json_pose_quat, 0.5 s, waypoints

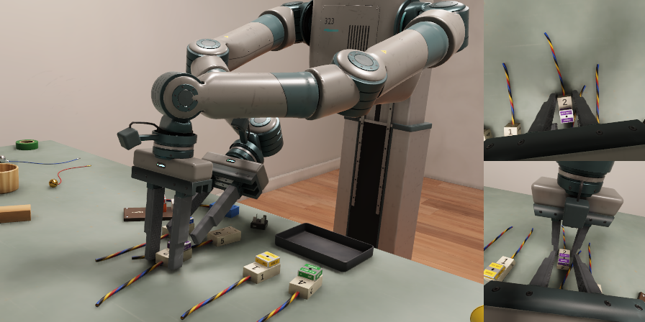R 790 208 45, 83 18 -52, 22 -98 0, 42. L 841 218 16, 10 2 -99, 21 -98 0, 40. Camera 1268 854 376, -66 -71 -25, -74 67 5
{"right": {"position": [0.790, 0.208, 0.045], "rotation": [0.052, -0.867, -0.096, -0.486], "gripper": 0.042}, "left": {"position": [0.841, 0.218, 0.016], "rotation": [0.006, -0.993, -0.108, -0.050], "gripper": 0.040}}

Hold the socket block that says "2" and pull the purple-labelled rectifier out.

{"right": {"position": [0.804, 0.210, 0.037], "rotation": [0.052, -0.865, -0.095, -0.490]}, "left": {"position": [0.842, 0.218, 0.014], "rotation": [0.007, -0.993, -0.107, -0.051], "gripper": 0.000}}
